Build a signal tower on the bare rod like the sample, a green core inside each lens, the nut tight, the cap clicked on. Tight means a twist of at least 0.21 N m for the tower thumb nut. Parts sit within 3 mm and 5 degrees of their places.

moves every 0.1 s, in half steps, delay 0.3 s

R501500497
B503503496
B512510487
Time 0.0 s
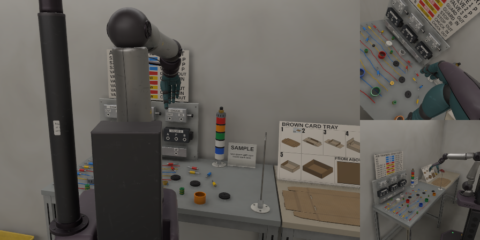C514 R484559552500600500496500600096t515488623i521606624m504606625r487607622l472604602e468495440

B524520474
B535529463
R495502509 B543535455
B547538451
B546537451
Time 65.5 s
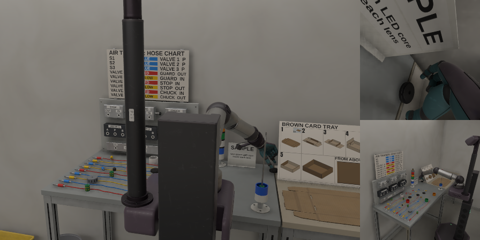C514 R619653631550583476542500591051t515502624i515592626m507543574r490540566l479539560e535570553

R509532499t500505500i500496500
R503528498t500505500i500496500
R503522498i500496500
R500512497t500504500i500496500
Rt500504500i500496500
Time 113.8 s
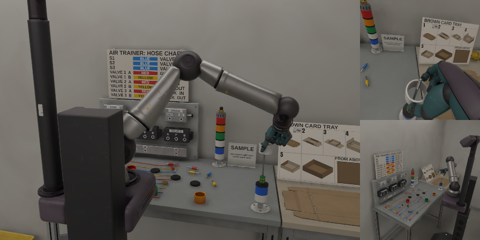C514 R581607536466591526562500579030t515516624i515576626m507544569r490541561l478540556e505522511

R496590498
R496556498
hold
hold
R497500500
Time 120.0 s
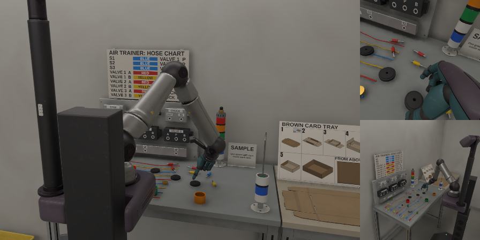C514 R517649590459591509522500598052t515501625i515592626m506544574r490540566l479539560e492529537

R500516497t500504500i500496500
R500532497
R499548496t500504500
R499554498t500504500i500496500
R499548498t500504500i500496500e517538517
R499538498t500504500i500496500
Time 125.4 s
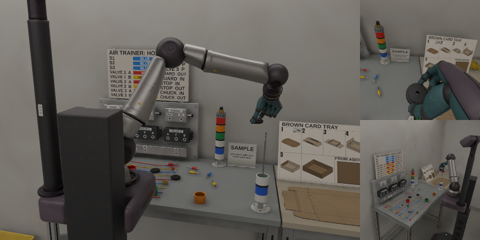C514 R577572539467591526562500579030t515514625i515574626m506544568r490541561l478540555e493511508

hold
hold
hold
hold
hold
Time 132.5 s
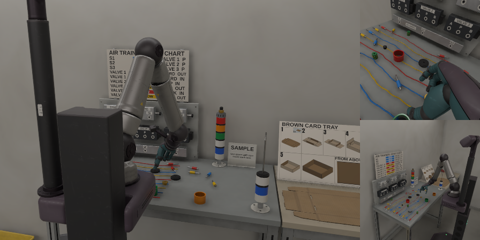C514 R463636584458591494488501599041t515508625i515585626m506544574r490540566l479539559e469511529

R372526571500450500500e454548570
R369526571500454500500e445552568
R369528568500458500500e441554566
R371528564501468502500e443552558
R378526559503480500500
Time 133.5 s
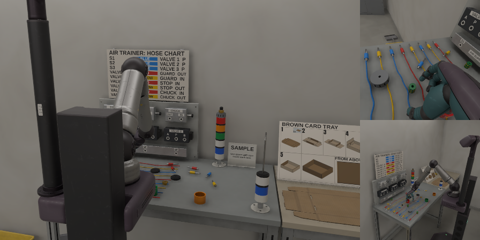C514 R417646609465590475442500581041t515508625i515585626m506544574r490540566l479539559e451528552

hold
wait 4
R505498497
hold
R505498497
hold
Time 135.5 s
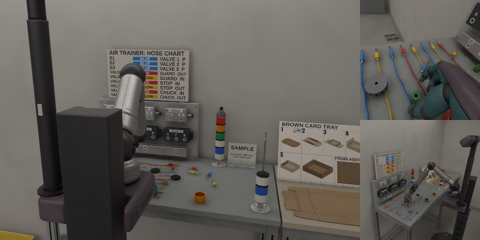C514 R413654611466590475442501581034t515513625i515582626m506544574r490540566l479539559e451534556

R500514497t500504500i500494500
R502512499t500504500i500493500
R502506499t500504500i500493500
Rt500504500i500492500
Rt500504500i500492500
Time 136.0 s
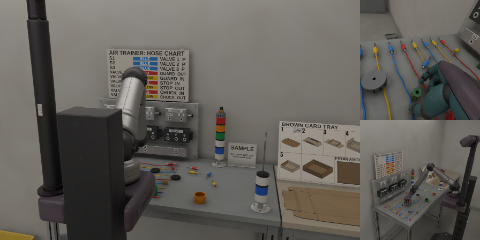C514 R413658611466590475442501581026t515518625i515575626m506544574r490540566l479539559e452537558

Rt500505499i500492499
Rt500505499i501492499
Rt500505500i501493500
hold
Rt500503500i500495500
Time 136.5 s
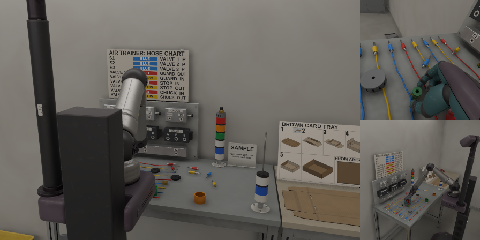C514 R413659611466590475442501581015t515524624i515564626m506544574r490540566l479539559e452537558

Rt500501500
Rt500506498i501493497m500500499r500500499l500500499
R502496496t501511497i502489496m500500497r500500497l500500497
R507478495t500509498i501492497l501500497
R516454491t500507499i500494498m500500497r500500497e495466479
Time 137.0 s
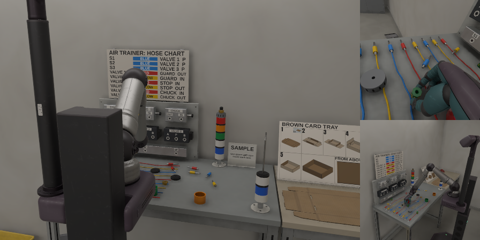C514 R413659611466590475442501581009t515527624i516558626m506544573r490540566l479539559e452537558

R536426482t500505499i500495498m500500497r500500497l501501498e501444463
R560408470t501505499i501496499m500500497l500500498e509430447
R584402460500506500500t501504499m500500497r500500497l500501498e523422435
R601404453500512500500i501497499r500501498e531422429
R612412448500518500500e534426427
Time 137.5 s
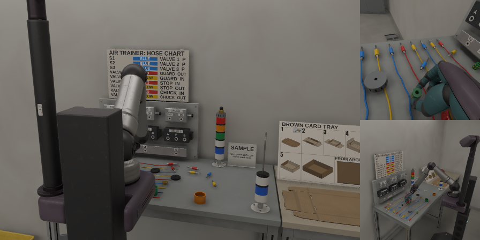C514 R419648608466591475442500581009t515527624i516558625m506544569r490540561l479540555e453530553

R619418443500520500500i500497499r500501500e533434425
R623426442498522501500t500503499m500500501l500500501e531440426
R625430441498524501500r499500501e527448427
R627434440498528501500e525452428
R627436440500530500500e521456429
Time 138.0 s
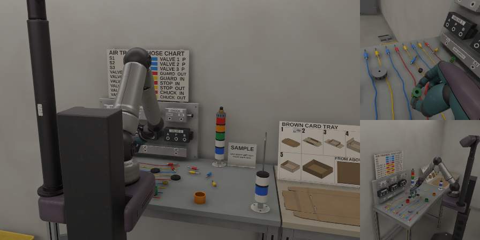C514 R441631598463591480453500588010t515527624i516559626m506544568r490541560l479540554e459515538

R628438439500532500500e518460431
R628438439500532500500
R628438439500534500500m500500501
R625436438500534500500
R625436438500536500500
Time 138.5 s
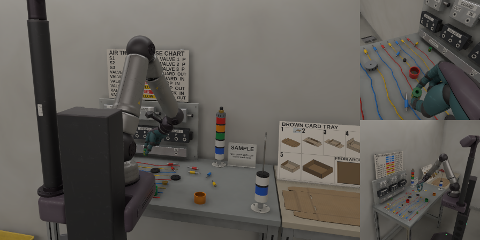C514 R466618587459591488472500596010t515527624i516559625m506544568r490541561l479540555e463506524

R625434438500536500500
R625434438498538501500
R624434439500538500500
R624432439500538500500
R624430439500538500500
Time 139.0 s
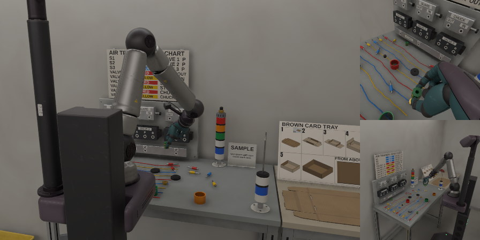C514 R491606576457590499497500600010t515527624i516559625m506544569r490541561l479540555e465501512

R622430441500538500500
R622428441500538500500
R620428442500536500500
R619426440500536500500e508500494
R620428442499534498500
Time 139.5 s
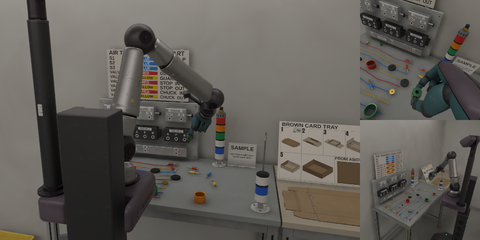C514 R513593566458590509521500598010t515527624i516559625m506544569r490541561l479540555e465499505

R622428441500534500500
R622432441500532500500
R624434439500530500500
R624440439500528500500
R627446437500526500500
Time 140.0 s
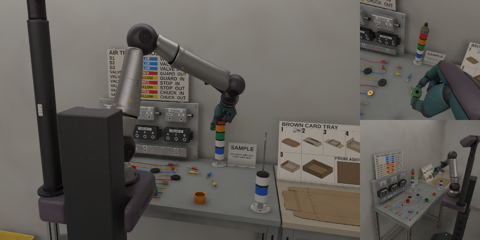C514 R540578554462590520545500589010t515527624i516559625m506544569r490541561l479540555e468500504

R630456438500524500500
R631470436500520500500
R628492439500516500500
R617512444
R589532456500506500500
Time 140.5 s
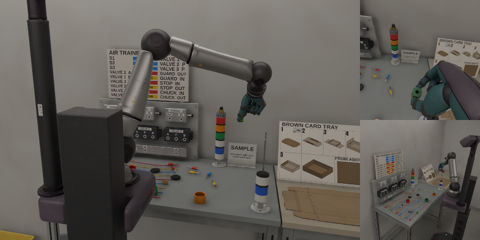C514 R566569542466590525559500581010t515527624i516559625m506544569r490541561l479540555e481505507

R558542471e559540504
R528534485
hold
hold
hold
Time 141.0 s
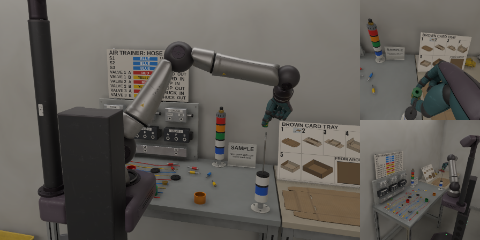C514 R580574536466590526562500579010t515527624i516559625m506544569r490541561l479540555e497514508

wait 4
R494498499
R493498500
hold
hold
hold
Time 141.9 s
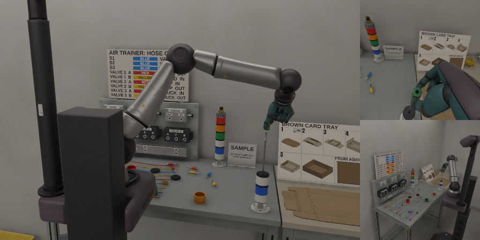C514 R581575536467590526562500578010t515527624i516559625m506544569r490541561l479540555e497514508

R496498498
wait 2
R497506500
R499516498
R499520498
R499522498
R497524500
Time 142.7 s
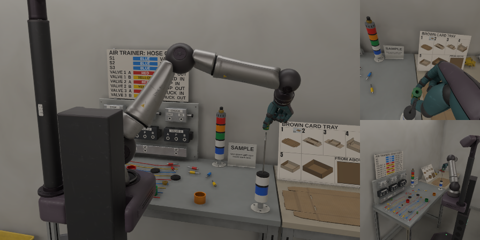C514 R580576536467590526562500578010t515527624i516559625m506544569r490541561l479540555e497514508

R496532498
R496552498
R496574498
R499600498
R499616498e533534516
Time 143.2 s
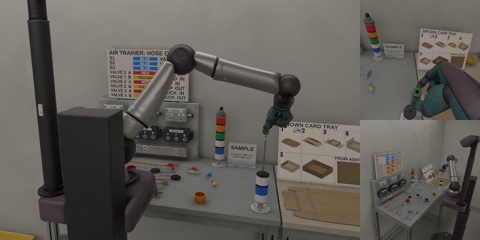C514 R581581536467590526562500578010t515527624i516559625m506544569r490541561l479540555e498515508

R497626500
R496628498
R496616498
R498596497
R496570498
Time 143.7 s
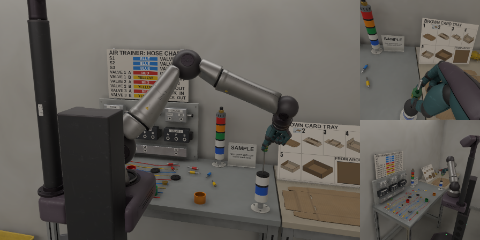C514 R581605536466590526562500579010t515527624i516559626m506544569r490541561l479540555e505521511

R497546500
R497526500
hold
hold
hold
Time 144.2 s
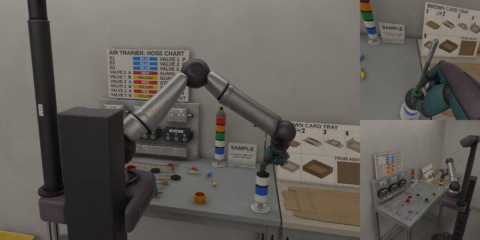C514 R581619536466590526562500578010t515527624i516559626m506544569r490541561l479540555e510527511

hold
R496498498500496500500t501503500i500498500
R497498500500492500500t500501500i500499500
R497498500500490500500t500499500i500501500
R499498496500490500500t500496500i500503500
R509494481t500495500i500505500
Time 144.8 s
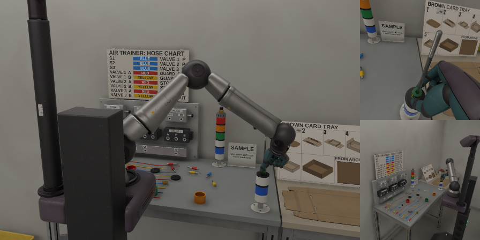C514 R580619536466590526561500579010t515527624i516560626m506544569r490541561l479540555e510527511

R517488461t500484500i499521499m500500502r500500502l500500502
R511484439t500474500i499529500r500499503l500499503e511502480
R492482423t500480500i499526499m500500502e502490474
R457486422t500489500m500499503r500499503l501499503e484472477
R426492430t500498500e469458480
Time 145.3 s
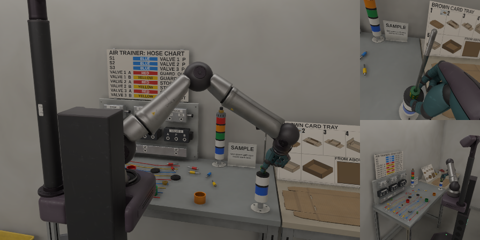C514 R583618531465590524557500582034t515512625i515578626m506544571r490541562l478540557e513529509

R394504455500498500500r500500502e453446492
R375514483500496500500m500500501e441444500
R364522513500494500500e437446508
R363528531500492500500e438452512
R363532545500490500500e440458516
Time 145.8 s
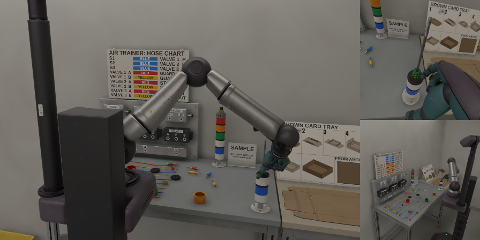C514 R569618520465591524557500582052t515501624i515592625m506543574r490540566l479539560e506521506

R367534555500488500500e446466516
R369536561500486500500e449472519
R373536566500482500500
R374536567500478500500
R374536567500474500500
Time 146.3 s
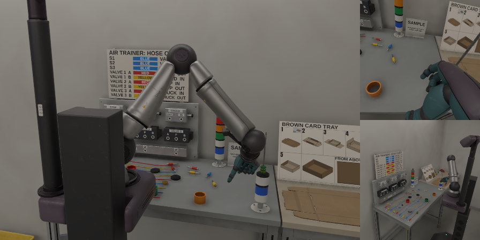C514 R545623527464591523552499585052t515501625i515592625m506543574r490540566l479539560e495513509

R375536566500470500500
R374536565500466500500
R374536565498462501500
R373536566500458500500
R371536564500456500500e481510545
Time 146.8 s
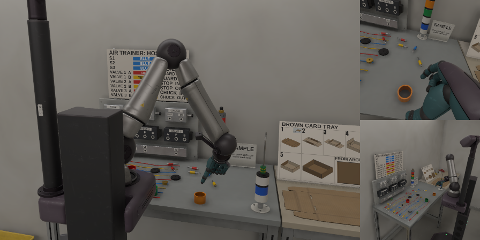C514 R518632542461591515536499593052t515501625i515592625m506543574r490540566l479539560e488510513

R372538561500454500500
R372536561500454500500
R371536560500456500500
R374534557501464502500
R380532553501472502500
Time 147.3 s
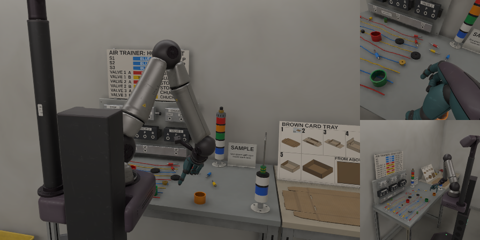C514 R493639554458591503506500600052t515501625i515592625m506543574r490540566l479539560e485512521

R398526543
R420520532500492500500
R449512519
hold
hold
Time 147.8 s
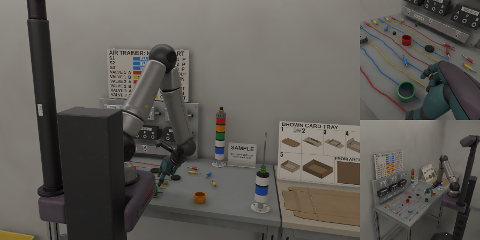C514 R472645563458590495488500599052t515501625i515592625m506543574r490540566l479539560e481515529

hold
hold
hold
hold
R502500499
R503500498
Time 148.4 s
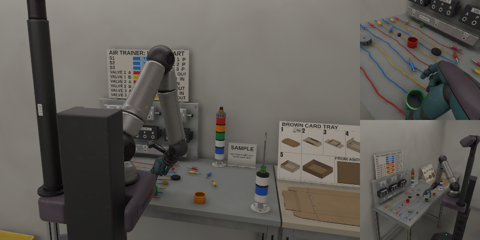C514 R467646565458591495488500599052t515501625i515592625m506543574r490540566l479539560e480515530

hold
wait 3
R499516498t500504500i500493501
R499534498
R499550498t500504500
R502554499t500504500i500497500
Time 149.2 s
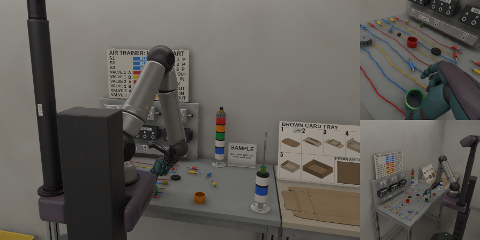C514 R468647565458591495488500599051t515501625i515591625m506543574r490540566l479539560e480516531

R502548499t500504500i500498500
R500536497t500504500i500497500
R500522497t500504500i500496500
Rt500504500
Rt500504500i500496500
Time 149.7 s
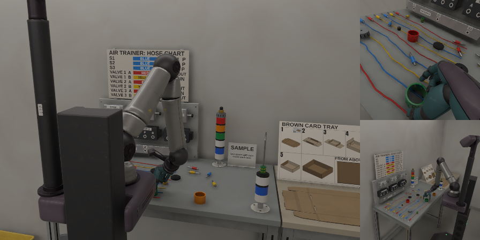C514 R468656565458590495488500599041t515508625i515584626m506543574r490540566l479539560e486524537

Rt500504500i500495500
Rt500503500i500495500
Rt500504500i500494500
Rt500504500i500493500
Rt501500500i500498500
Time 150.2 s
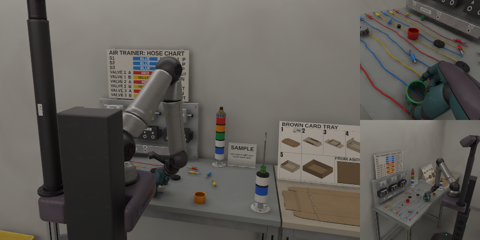C514 R468658565458591495488500599032t515513625i515577626m506543574r490540566l479539560e486525538

Rt501505500i501494499l500500499
Rt501510499i502490498m500500497r500500497l500500498
R500496497t500512499i501489498l501500497
R503476498t500508499i501493499m500500497r500500497
R509450496t500507499i500494499m500500497r500500497l501501497e472460471
R526418492t500505499i500495499m500500497
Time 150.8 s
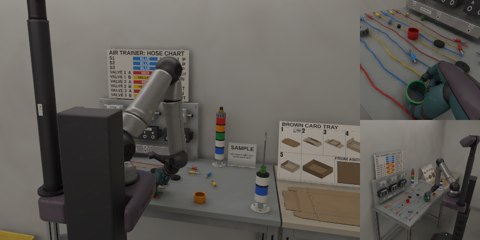C514 R468658565458591495488500599029t515514625i515574626m506543572r490540564l479539558e486525538

R544394486500504500500i500496499m500500497r500500497l500500498
R567384480500508500500m500500497r500501498l500501498
R585384474500514500500t500504500m500501498l500501499
R600390471500518500500i501496500m500501500
R609396467500522500500r500501501l500500501
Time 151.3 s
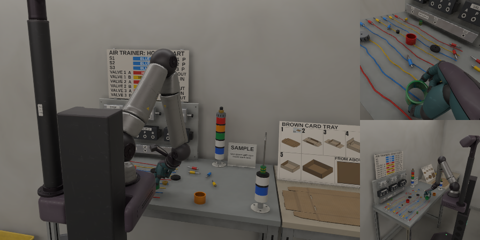C514 R472645564458591495489500599030t515514624i515574625m506543568r490540560l479540555e479513527

R613400466498524501500
R617402464498526501500m500500501
R617402464498528501500t500503500i500497499
R617402464500530500500
R615400465500530500500m500500501
